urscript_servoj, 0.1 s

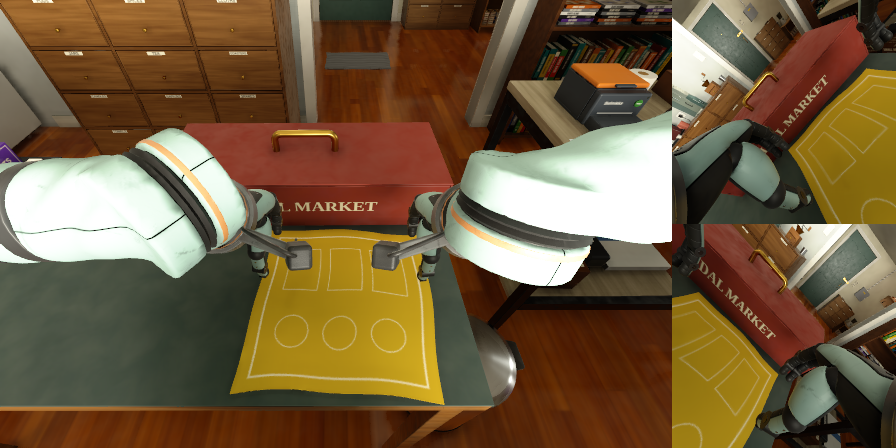R joints 138 65 -105 134 -136 85 -99, 497 -104 93, 2 0 -100, 100 -4 2, 53, tips 13 7 104, 18 72 105, 3 72 105. L joints 96 56 -56 131 102 -124 130, 502 86 93, 1 0 -100, -100 4 -2, 52, tips 12 -7 104, 18 -72 106, 3 -72 105. Torso joints 94. Base. Head 0 28. Camera 266 0 402, 67 0 -75, 0 -100 0
servoj([2.4109, 1.1277, -1.8278, 2.3309, -2.3727, 1.4830, -1.7248]) # right
rq_move(88) # right
set_thumb([0.013, 0.007, 0.104]) # right
set_index([0.018, 0.072, 0.105]) # right
set_middle([0.003, 0.072, 0.105]) # right
servoj([1.6695, 0.9852, -0.9699, 2.2857, 1.7790, -2.1674, 2.2651]) # left
rq_move(89) # left
set_thumb([0.012, -0.007, 0.104]) # left
set_index([0.018, -0.072, 0.106]) # left
set_middle([0.003, -0.072, 0.105]) # left
set_torso([0.094])
set_base([0.000, 0.000, 0.0000])
set_head([0.0019, 0.4878])

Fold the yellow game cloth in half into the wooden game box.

servoj([2.3643, 1.0999, -1.8532, 2.3781, -2.4601, 1.4942, -1.6414]) # right
set_index([0.017, 0.072, 0.105]) # right
set_middle([0.003, 0.071, 0.105]) # right
servoj([1.6188, 0.9725, -1.0082, 2.3250, 1.7070, -2.1584, 2.2986]) # left
rq_move(88) # left
set_thumb([0.013, -0.007, 0.104]) # left
set_base([0.000, 0.000, -0.0002])
